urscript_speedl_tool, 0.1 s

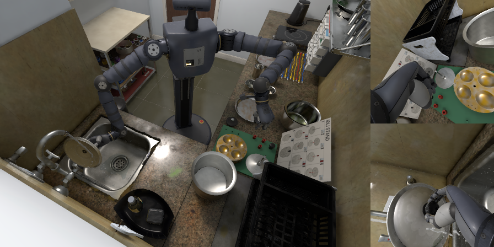R -530 909 482, -16 -40 -90, -97 21 8, 30, tips 15 27 124, 24 70 125, 6 74 125, -10 43 56, -22 42 51. L 382 784 546, 0 100 -1, -34 0 94, 0, tips 21 -44 80, 17 -47 124, 6 -44 75, -10 -40 66, -22 -39 60. Base. Camera 1028, 1 81 59, 100 -1 0

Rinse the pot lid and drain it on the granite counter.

speedl(in_tool([0.010, 0.013, -0.012, -0.03, 0.08, -0.10]), a=5) # right
rq_move(213) # right
set_thumb([0.000, 0.000, 0.000]) # right
set_index([0.000, 0.000, 0.000]) # right
set_middle([0.000, 0.000, 0.000]) # right
set_ring([0.000, 0.000, 0.000]) # right
set_little([0.000, 0.000, 0.000]) # right
speedl(in_tool([0.000, 0.000, 0.000, 0.00, 0.00, 0.00]), a=5) # left
rq_move(255) # left
set_thumb([0.000, 0.000, 0.000]) # left
set_index([0.000, 0.000, 0.000]) # left
set_middle([0.000, 0.000, 0.000]) # left
set_ring([0.000, 0.000, 0.000]) # left
set_little([0.000, 0.000, 0.000]) # left
set_base([0.000, 0.000, 0.00])
